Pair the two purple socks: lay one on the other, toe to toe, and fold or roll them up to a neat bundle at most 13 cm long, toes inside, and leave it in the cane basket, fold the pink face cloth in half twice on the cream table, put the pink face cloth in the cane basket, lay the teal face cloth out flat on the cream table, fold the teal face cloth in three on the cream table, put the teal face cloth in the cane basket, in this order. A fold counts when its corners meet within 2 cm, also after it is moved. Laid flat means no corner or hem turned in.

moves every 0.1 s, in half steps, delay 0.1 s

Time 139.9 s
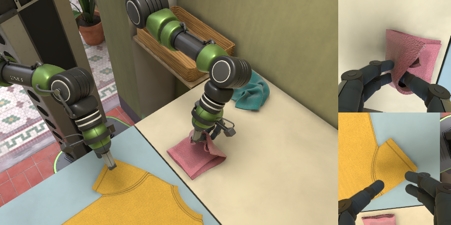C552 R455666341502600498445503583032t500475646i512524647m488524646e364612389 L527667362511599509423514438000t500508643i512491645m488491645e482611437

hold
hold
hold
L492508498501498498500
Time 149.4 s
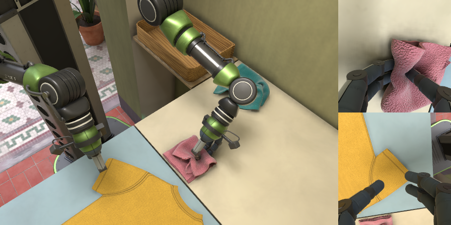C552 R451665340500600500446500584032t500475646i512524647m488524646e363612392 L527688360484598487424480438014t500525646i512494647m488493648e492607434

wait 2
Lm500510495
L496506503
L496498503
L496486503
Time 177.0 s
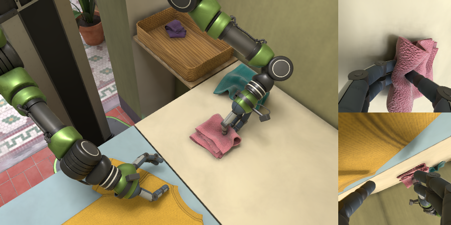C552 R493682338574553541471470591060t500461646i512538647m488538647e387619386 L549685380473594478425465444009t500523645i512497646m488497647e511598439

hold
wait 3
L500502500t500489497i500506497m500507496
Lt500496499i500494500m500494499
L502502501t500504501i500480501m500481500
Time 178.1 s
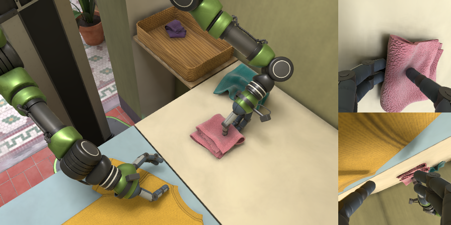C552 R493682338574553541471470591060t500461646i512538647m488538647e387619386 L550686380474594479425466444035t500528645i512476647m488476647e512597438

hold
L499500502i500501500
L500500504
L502502505
L505502507
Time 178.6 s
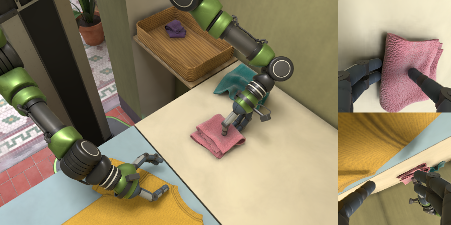C552 R493682338574553541471470591060t500461646i512538647m488538647e387619386 L550686381474594479425466444041t500530645i512472647m488472647e512597438

L508496506504500495500
L508486506511500487500
L498468504517500479500
L487446500522500473500
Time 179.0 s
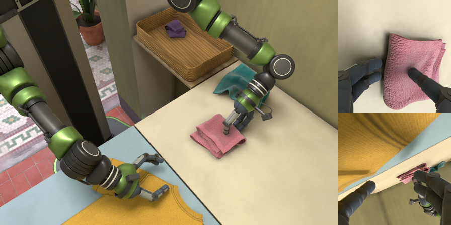C552 R493682338574554541471470591060t500461646i512538647m488538647e387619386 L552685382478596483423472443041t500530645i512472647m488472647e511598439

L462436491525498468500t500499500i500501500m500501500
L421450475529496463500t500495499i500504499m500504499
L393474464529494463500t500499500i500501500m500501500
L396498463524494469500t500495499i500504499m500504499
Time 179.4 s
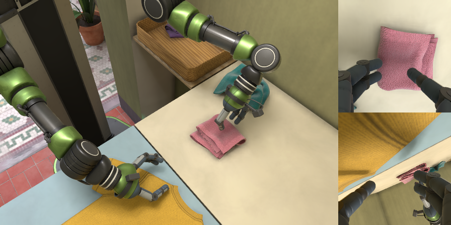C552 R493682338574553541471470591060t500461646i512538647m488538647e387619386 L543675379497600499421497439037t500527645i512474646m488473646e494609443

L423508471516494477500t500499500i500501500m500501500
L458510486t500500501i500500501
L482506496i500499501m500499501
Li500499500
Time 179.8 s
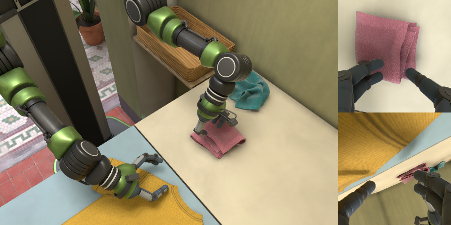C552 R493682338574553541471470591060t500461646i512538647m488538647e387619386 L531676375510599508424513437035t500526645i512474647m488475646e481614444

hold
hold
L496506503499502502500t500499500i500501500m500502500
L495512506498502504500t500496499i500504500m500505499
L493520510495502506500i500502500m500503499
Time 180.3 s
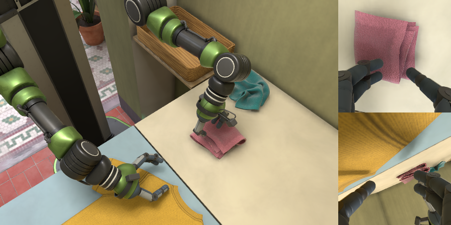C552 R493682338574553541471470591060t500461646i512538647m488538647e387619386 L531676375510599508423513437036t500527646i512474646m488474647e480614445

L491526514494500508500t500493498i500504499m500505499
L492530512495500506500t500499500i500501500m500501500
L494528508t500496499i500504499m500503499
L497524505t500501501i500502501m500501501
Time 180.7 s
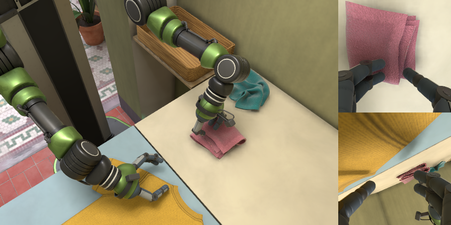C552 R493682338574553541471470591060t500461646i512538647m488538647e387619386 L530680377506600505422508437026t500521645i512477646m488478646e480615446

L499516502t500497500i500502500m500502500
L499510502t500501501i500500501m500500501
hold
hold
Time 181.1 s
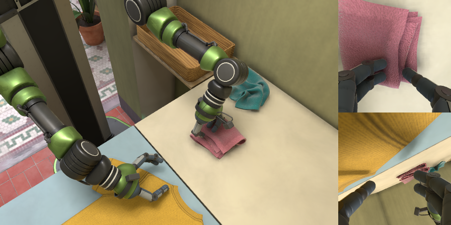C552 R493682338574553541471470591060t500461646i512538647m488538647e387619386 L529684377505600505422507437024t500520645i512479646m488480646e480615446

hold
L501502503t500495500i500506500m500505500
L503502504
L505502504t500495500m500505500
L505502504t500495500i500506500m500505500
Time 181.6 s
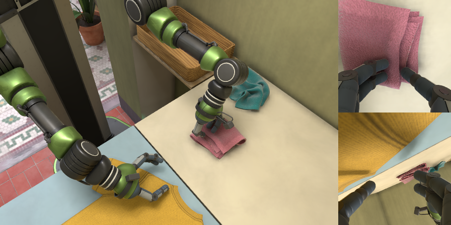C552 R493682338574553541471470591060t500461646i512538647m488538647e387619386 L530684378506600505422507437018t500518645i512483647m488483647e480615446

L504500506t500495500i500506500m500505500
L505500507t500495500i500506500m500505500
L505500507t500495500i500506500m500505500
Lt500495500i500506500m500505500
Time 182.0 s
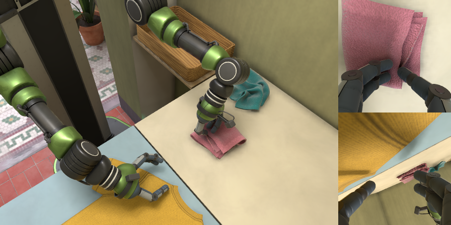C552 R493682338574553541471470591060t500461646i512538647m488538647e387619386 L531684378506600505422507437007t500512646i512489647m488488647e480615446

L503502504t500495500i500506500m500505500
Lt500495500i500506500m500506500
Lt500495500i500506500m500506500
L499500502t500495500m500506500
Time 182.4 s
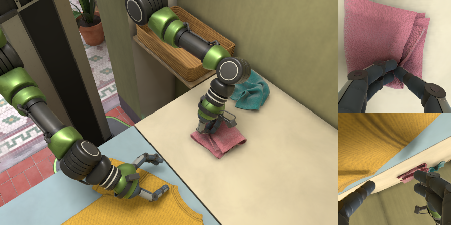C552 R493682338574553541471470591060t500461646i512538647m488538647e387619386 L532684379506600505422507437000t500507646i512495647m488494647e481615446

Lt500498499i500502499m500501499
Lt500494498i500506498m500505498
Lt500491496i500509496m500507497
hold
L497498501
L496494500i500507497
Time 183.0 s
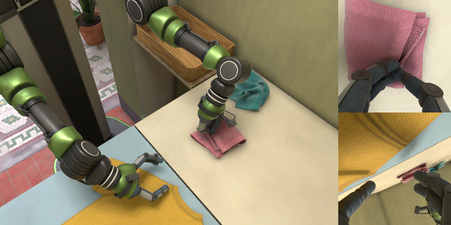C552 R493682338574553541471470591060t500461646i512538647m488538647e387619386 L532684379506600505422507437000t500505646i512498647m488497647e481615447

L495490497
L492488494
L488492492501496498500
L484496488502494496500
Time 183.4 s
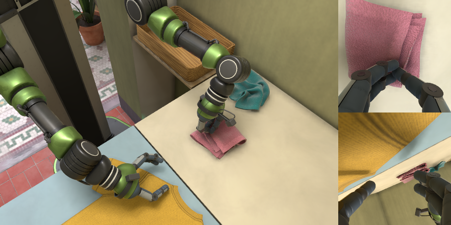C552 R493682338574553541471470591060t500461646i512538647m488538647e387619386 L531682378506600505422507437000t500505646i512498647m488497647e480615447

L483500485503492495500
L483502485503492495500
L484504488502492496500
L488504492502494496500t500501500i500498499m500499500
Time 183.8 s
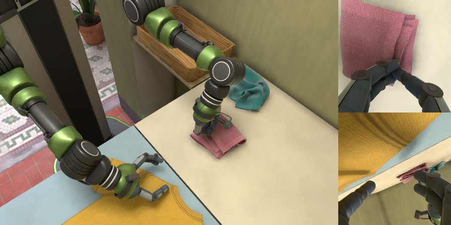C552 R493682338574553541471470591060t500461646i512538647m488538647e387619386 L528681375508599507426511434000t500505646i512498647m488497647e479615446

hold
L496502498
Lt500499499
Li500501499m500501499
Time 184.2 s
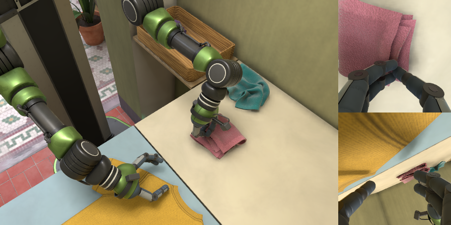C552 R493682338574553541471470591060t500461646i512538647m488538647e387619386 L527682375509599508427512432000t500506646i512496647m488496647e478615446

Lt500498499
Lt500498499i500502499m500502499
Lt500497499
hold
hold
Lt500498499
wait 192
L499500502
L505496504498502504500t500499499i500501499m500501499
L511494505494502508500t500502500i500499500m500499500
L514494507490504511500t500509500i500492500m500492500
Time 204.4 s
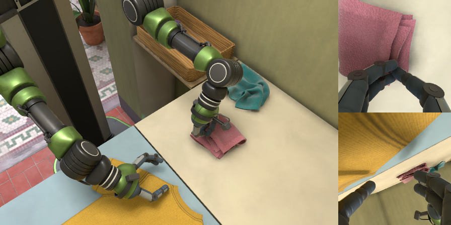C552 R493682338574553541471470591060t500461646i512538647m488538647e387619386 L527681375508599507427511433000t500505645i512496646m488496646e478615446

L516498508489504513500t500505500i500495500m500495500
L518502509489506513500t500511500i500489500m500489500
L519504507489506513500t500504500i500496500m500496500
L517504506489506513500t500509500i500491500m500491500
